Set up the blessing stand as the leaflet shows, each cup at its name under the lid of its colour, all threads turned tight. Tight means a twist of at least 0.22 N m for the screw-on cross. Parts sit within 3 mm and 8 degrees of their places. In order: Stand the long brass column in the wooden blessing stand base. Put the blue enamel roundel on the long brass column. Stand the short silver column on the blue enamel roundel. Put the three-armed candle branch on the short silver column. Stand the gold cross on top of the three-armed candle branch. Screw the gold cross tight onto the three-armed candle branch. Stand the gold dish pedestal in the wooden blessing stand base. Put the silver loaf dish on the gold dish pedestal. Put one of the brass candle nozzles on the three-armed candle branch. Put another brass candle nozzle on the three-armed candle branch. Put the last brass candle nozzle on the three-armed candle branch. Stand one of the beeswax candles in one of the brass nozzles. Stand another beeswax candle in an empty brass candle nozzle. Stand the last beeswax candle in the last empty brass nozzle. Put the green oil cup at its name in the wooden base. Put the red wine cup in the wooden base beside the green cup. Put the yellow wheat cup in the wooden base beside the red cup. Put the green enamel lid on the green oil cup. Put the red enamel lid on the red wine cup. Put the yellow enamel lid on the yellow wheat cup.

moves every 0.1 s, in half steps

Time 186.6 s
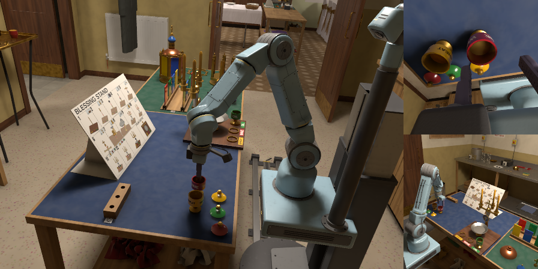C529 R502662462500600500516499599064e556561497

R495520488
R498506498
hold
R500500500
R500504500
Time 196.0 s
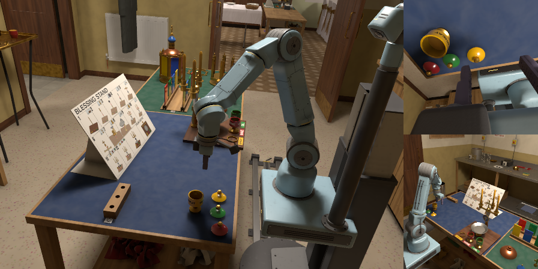C529 R506654460500600500516500599064e562558500

R465532397498500500500
R470536412
R478540438
R486536467
R495520488
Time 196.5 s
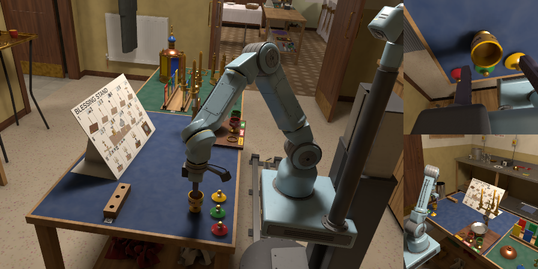C529 R499663440500600500516500599064e545567490

R498508496
hold
hold
hold
R500512500
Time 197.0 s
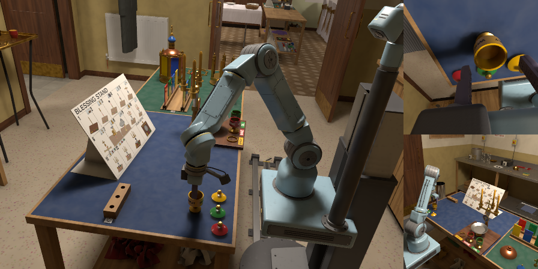C529 R499665439500600500516500599064e545567490

R500526500
R500538502
R502544504
R502536504
R502524506
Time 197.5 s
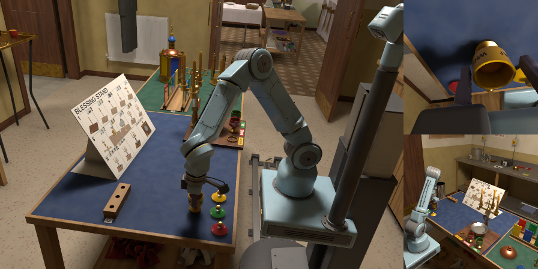C529 R499674440500600500516500599064e540571488

hold
R500502502
hold
R500500500
R500500500500500500476
hold
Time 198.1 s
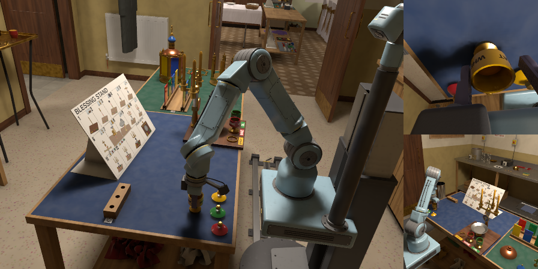C529 R499675441500600500516500599060e540571488

hold
hold
hold
hold
R500498500
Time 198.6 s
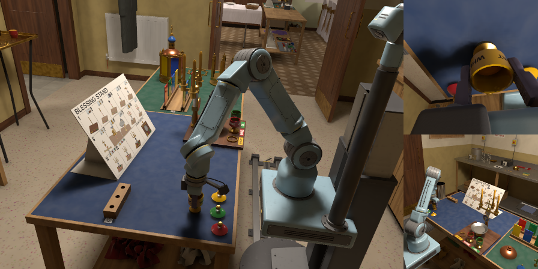C529 R499675441500600500516500599049e540571488

R502480504
R505462514
R515450543e542470537
R527450574
R536458599
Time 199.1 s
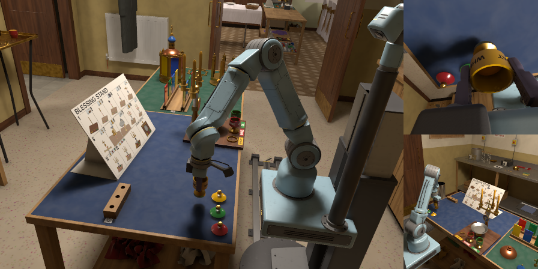C529 R504664452499600499516501599049e550564496

R539468607
R543476615
R543480613
R543484615502502498500
R542488619
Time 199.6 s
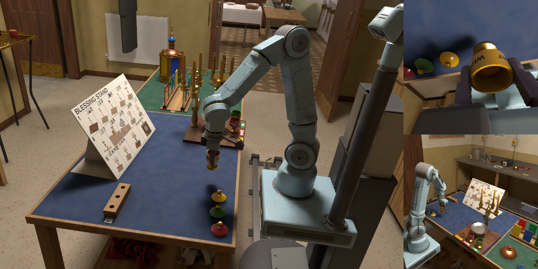C529 R515658484500600499517501599049e572555504

R542492617
R542494617
R543496615
R542498617500502500500
R543502615
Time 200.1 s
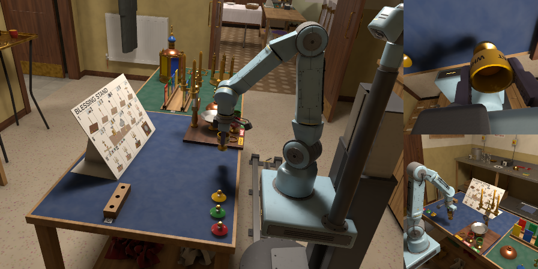C529 R527657516500600499518501598049e587552504

R542504617
R542508617
R542514617
R539520609
R534526596502502500500e490510555
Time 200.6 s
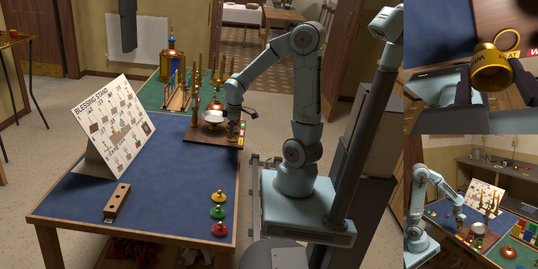C529 R539661546500600499518501598049e587553512

R523532572
R513532543
R505520516
R502506504
hold
hold
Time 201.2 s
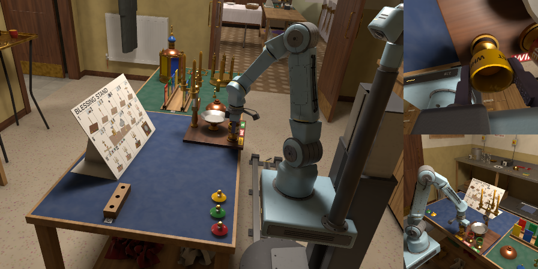C529 R542667554500600500519500598049e585554521

hold
R498504500
R498508502
R500510502
R500510500
R500512500
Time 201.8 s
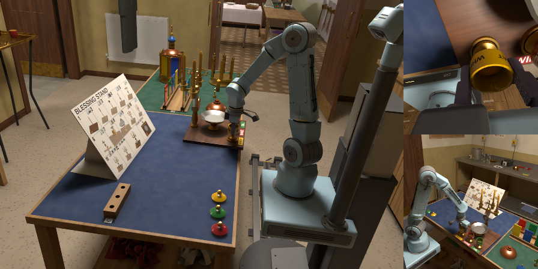C529 R541669555500600500519500598049e584555523

R500510500
R500508500
hold
hold
R500500500
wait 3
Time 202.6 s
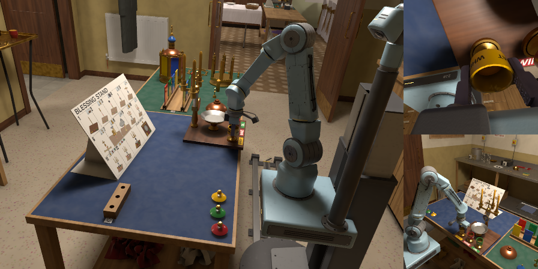C529 R541670555500600500519500598049e583556524

R500500500500500500513
hold
hold
hold
R500498500
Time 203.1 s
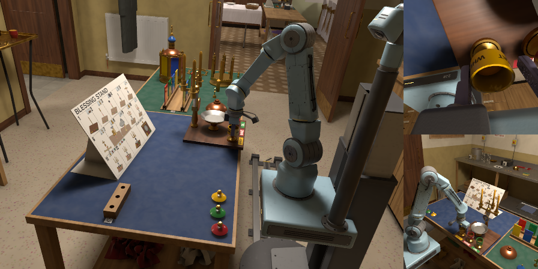C529 R541670554500600500519500598062e583556524

R500486498
R498468494
R499452490
R497442484
R491444455
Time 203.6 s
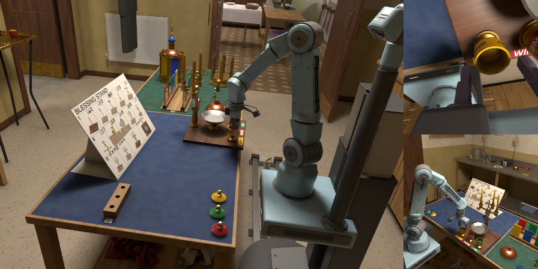C529 R541660552500600500519500598062e588553515

R483456421
R481472399
R477484386498498500500
R476494380
R476498382
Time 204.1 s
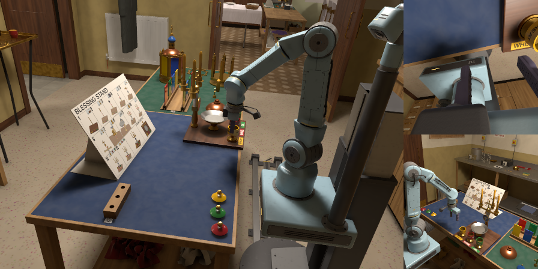C529 R535653526500600500518500598062e594551499

R478502380
R478506382500498500500
R476510382
R476512382
R476514384
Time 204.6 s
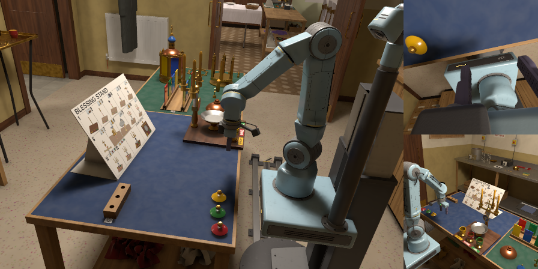C529 R529655493500600500517500599062e592551496

R476516384
R476520384498498500500
R476524382e402520524
R476526384e395526507
R476530384e395532485
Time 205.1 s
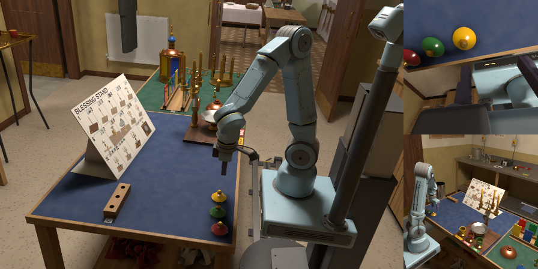C529 R523660462500600500516500599062e570555501

R479536394e406536468
R482540409
R487540431
R491536459500498500500
R495522484
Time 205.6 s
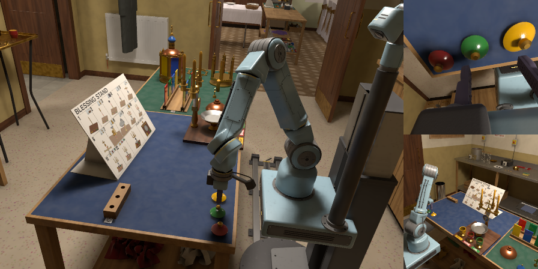C529 R519670440501600500516500599062e550564492

hold
hold
hold
R500518502500500500470
R500534502
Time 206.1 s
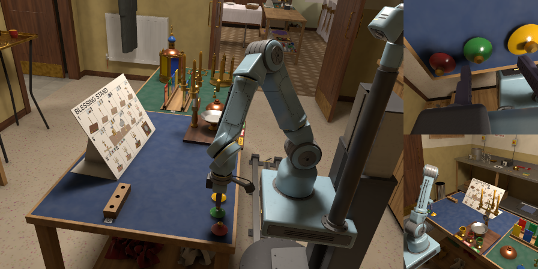C529 R518673440500600500515500599061e548565491

R500536504
R501528508
R502516506
hold
R500500500
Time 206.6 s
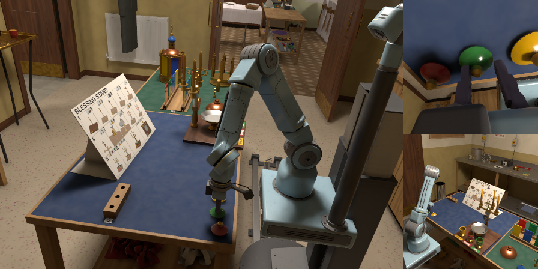C529 R519679441501600500515500599032e545567489

hold
R500500500500500500476
hold
hold
hold
hold
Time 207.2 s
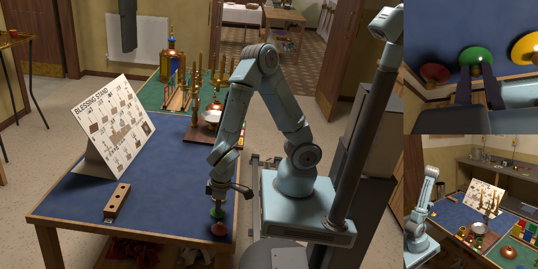C529 R519679441501600500515500599015e545567489

hold
R500496502
R496480506
R493460516
R489440539
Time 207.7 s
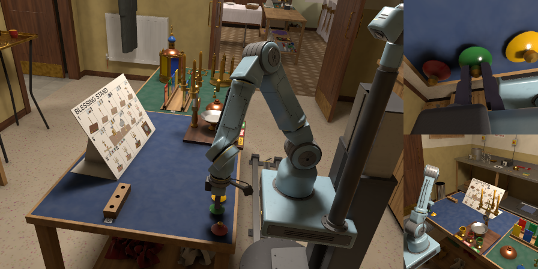C529 R518675442500600500515500599014e548565492

R490430567500502500500
R496432590e578462557
R505442601e590462540
R511450611e603464517
R516456615
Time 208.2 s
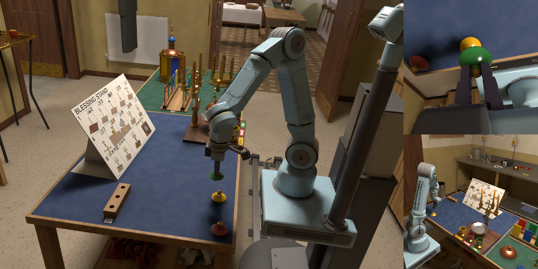C529 R518657467500600500516500599014e571555503

R518462619
R522468622
R524472622
R526476624500502500500
R528480624
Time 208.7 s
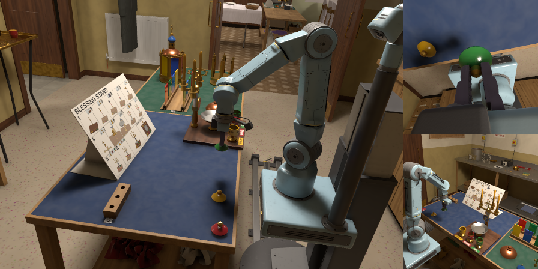C529 R524648500500600499517501599014e592551498

R528484624
R530486626
R530490624
R530494624
R532496626502502500500
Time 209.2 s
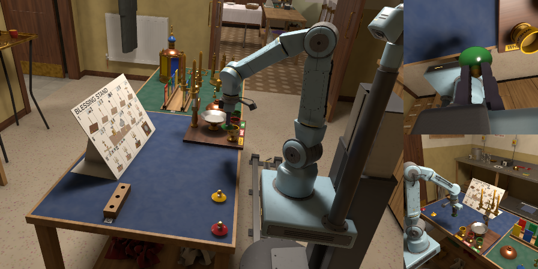C529 R531645531500600499517501599014e593551501

R532498624
R532502624
R532506628
R532508624
R532514624e487516579
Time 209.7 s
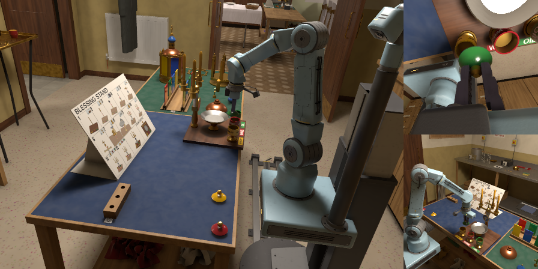C529 R541646568500600500518500598014e589553515

R532520626
R530528616
R527534602
R521536582
R512534555
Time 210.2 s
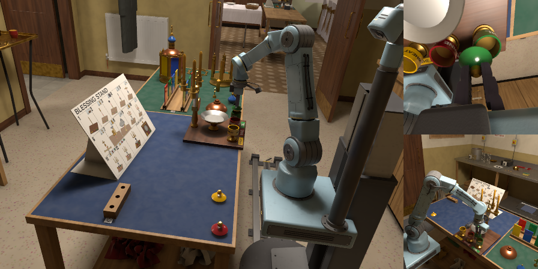C529 R550653597500600500518500598014e586560537

R504520526
R499506508
hold
hold
R500502500500502500500
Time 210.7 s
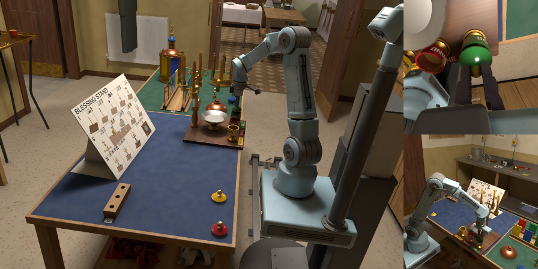C529 R550656600500600500518500598014e585561540

R500504500
R498508500500500498500
R498510500
R500510502
R500510500
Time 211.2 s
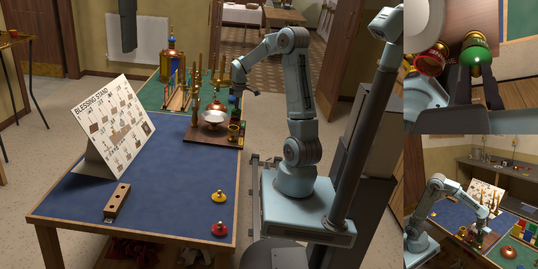C529 R550658601501600500518499598014e584562542

R500512500
R500508500
R500504500
hold
hold
R500502500500500500517
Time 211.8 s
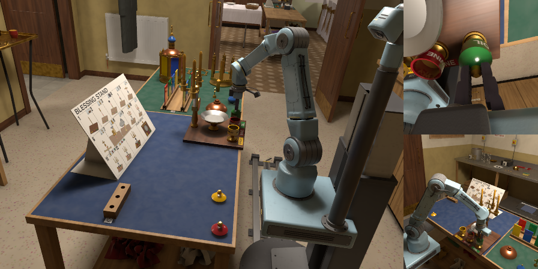C529 R550660601501600501518499598014e584562542

hold
R500500500
hold
hold
hold
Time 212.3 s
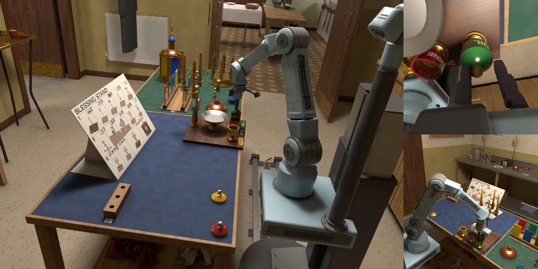C529 R550660601501600501518499598031e584562542

R500490498
R498472494
R495454484
R494438468
R490436441
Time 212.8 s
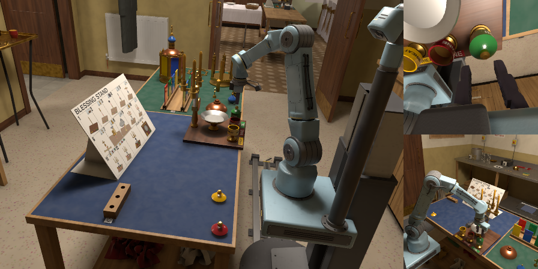C529 R549648595501600501519499598031e586559535

R484452409
R479468386
R480478378
R480488378
R480494378498498500500
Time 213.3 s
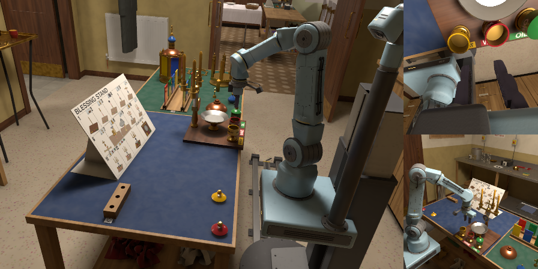C529 R544642567501600501519499598031e591552512

R478498376
R478502378
R478504374
R480506374
R478508376e519500451
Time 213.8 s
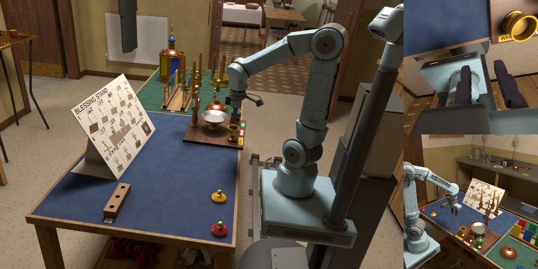C529 R537642530500600500518500598031e598551494

R478510376
R478512378
R478514374
R478516376500498500500
R478518378
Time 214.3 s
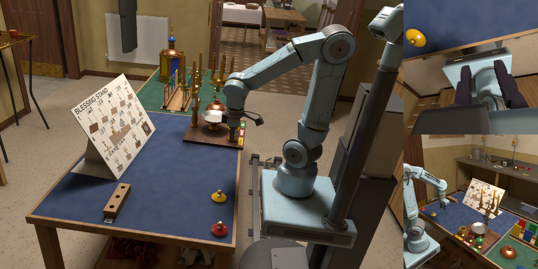C529 R532646497500600501517499599031e601551488

R476518376
R476520374
R479522386
R481520399
R482520405e402516552
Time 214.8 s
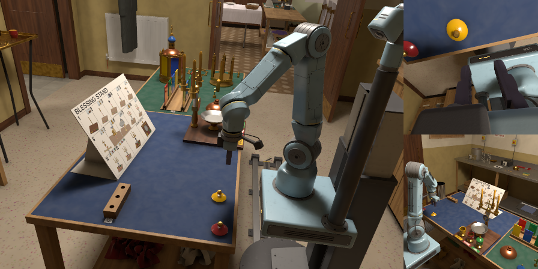C529 R526651466500600501517499599031e585552499

R482522407498498502500e398522533
R484522413e407526508
R484524411
R484528409498500500500
R483534401
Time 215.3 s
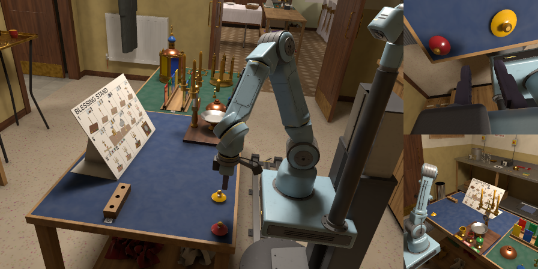C529 R522658440500600500516500599031e559559499

R483540401
R484548405
R489550429
R493546457e456534465
R495530480
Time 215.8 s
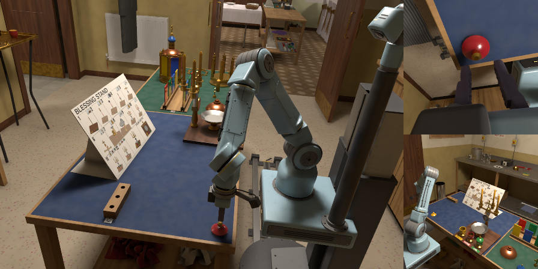C529 R519671421500600500516500599031e541571484

R496512494
hold
hold
R500518502
R502534502
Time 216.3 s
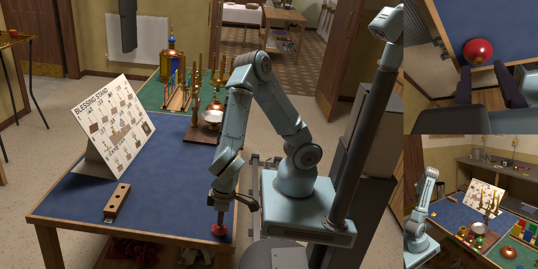C529 R519674421500600500516500599031e540572483

R502536504
R501528508
R500518506
R500506502
hold
hold
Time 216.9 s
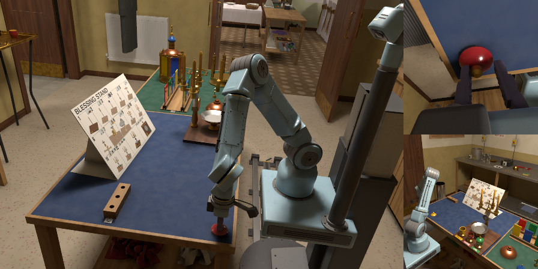C529 R519679422500600500516500599031e537574481

R500500500500500500477
hold
hold
hold
hold
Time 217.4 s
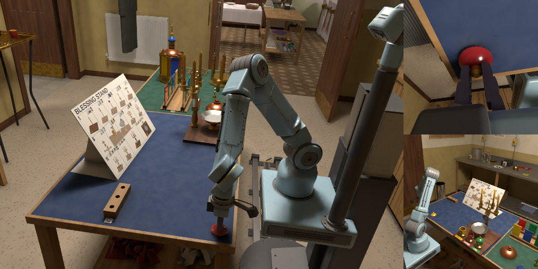C529 R519679422500600500516500599015e537574481

hold
R500496500
R500480504
R501460512
R507444541
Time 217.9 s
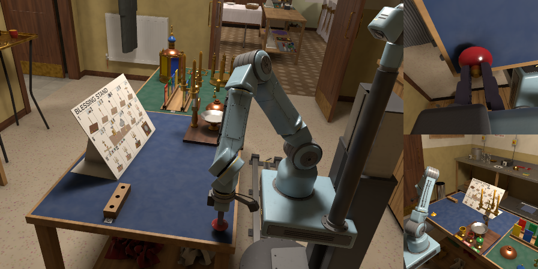C529 R519673424500600500516500599014e540572484

R511438571
R516444593e569450573
R517454601e584452564
R519460611e610448537
R522464616e628450510
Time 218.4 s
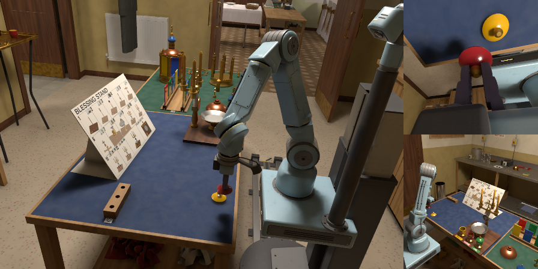C529 R524659452500600499516501599014e562558499

R520468620e626460500
R518472619
R520476624
R522478624502502500500
R520480622
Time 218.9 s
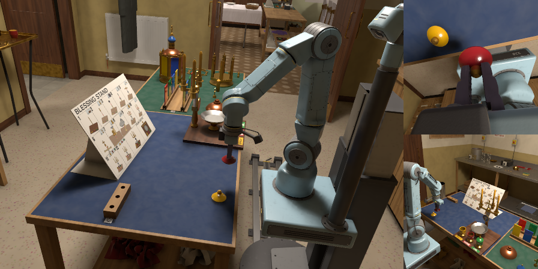C529 R529652485499600500517501599014e592551495

R520480622
R520484622
R522486626
R520488622
R520490622
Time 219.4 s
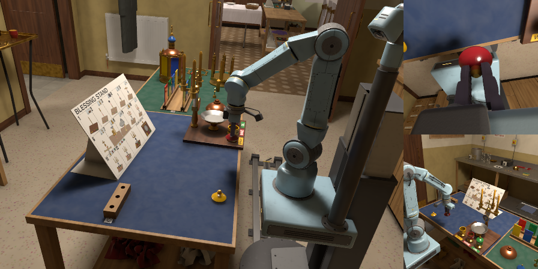C529 R535648518499600500517500599014e599551493

R520494626500502498500
R520496626
R520498626
R520500624502500500500
R520504624
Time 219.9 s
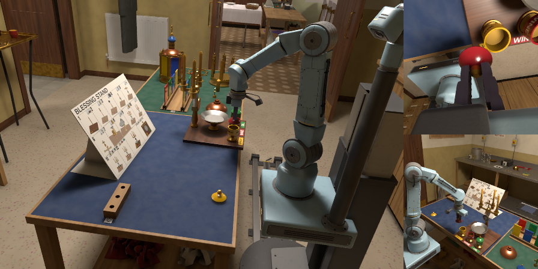C529 R541647551499600500518501598014e593551504

R520510626
R518520621
R517526605
R513532575502502500500e482516565
R507536549e487514551
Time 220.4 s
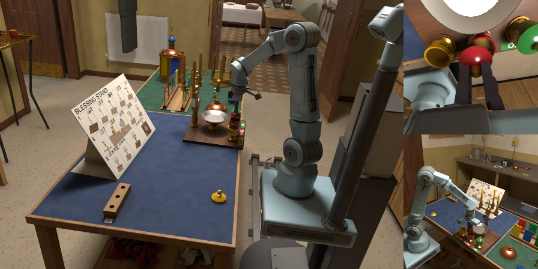C529 R546654578500600500519500598014e586555522

R503526522e492510530
hold
hold
hold
hold
R500504500500500498500
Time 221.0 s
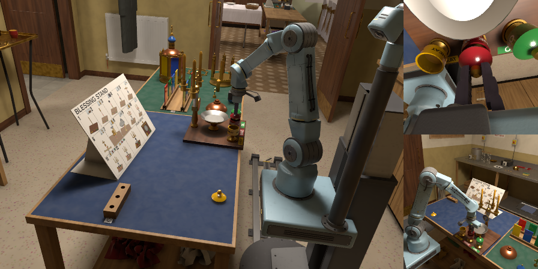C529 R546656579500600500519500598014e585556526

R500510502
R500512502498500498500
R500512500
R500512500
R500510500
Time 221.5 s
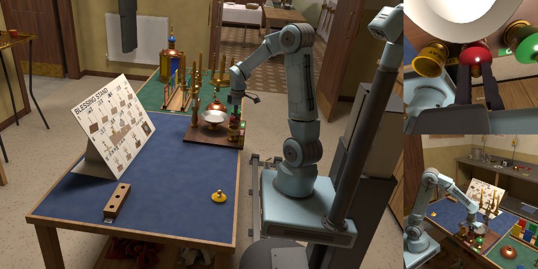C529 R546659580501600500519500598014e583557528

R500508500
hold
hold
R500500500
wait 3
R500500500500500500517
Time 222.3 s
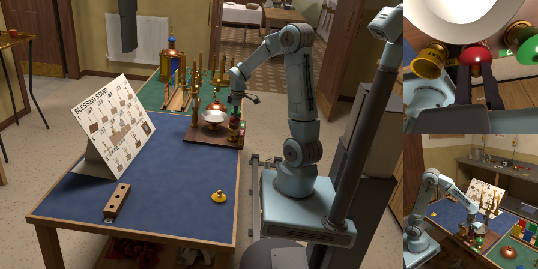C529 R546660580501600500519500598014e583557529

hold
hold
hold
R500494498
R498478494
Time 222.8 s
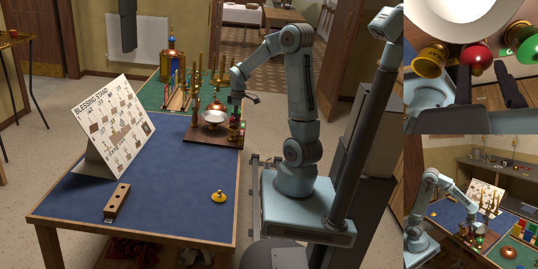C529 R546659579501600500519500598031e583557528

R497462486
R494450472
R487448447
R482460415500498500500
R477480390
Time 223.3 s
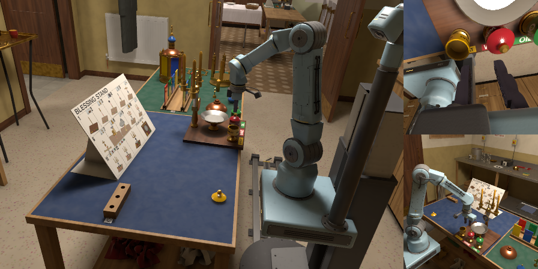C529 R543647565501600500518500598031e588553515

R476492382
R476500382
R476506382
R476510382
R476512384
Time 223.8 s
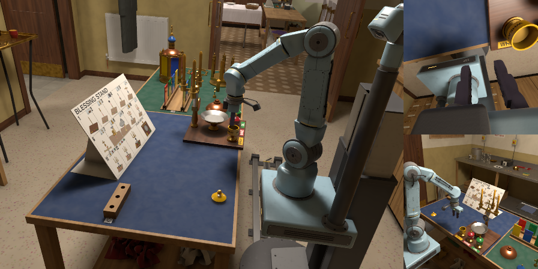C529 R536648532501600500518500598031e594551500

R476516382500498502500
R476520382
R476520384
R474522382
R476524384498498500500
